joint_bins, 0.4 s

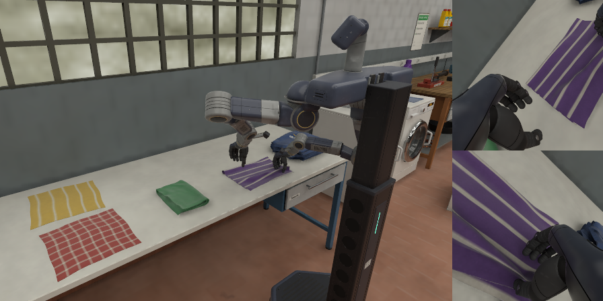R joints 83 10 -108 94 -11 -57 34, 459 -133 816, 2 -1 -100, 100 -5 2, 40, tips 15 19 124, 21 73 125, 4 74 125, -13 75 121, -27 76 109. L joints 58 96 -126 117 32 -31 71, 435 180 963, 3 -1 -100, -91 42 -3, 44, tips 15 -17 124, 21 -76 125, 4 -76 125, -12 -77 122, -28 -78 109. Torso joints 671. Base. Camera -591 1082 1611, 72 -57 -40, -62 -79 0

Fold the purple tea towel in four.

126 124 133 126 126 129 126 115 128 126 129 128 130 128 128 130 128 128 130 128 128 130 128 128 128 128 128 129 128 128 118 128 128 128 128 128 128 128 128 128 128 128 128 128 128 128 128 128 128 128
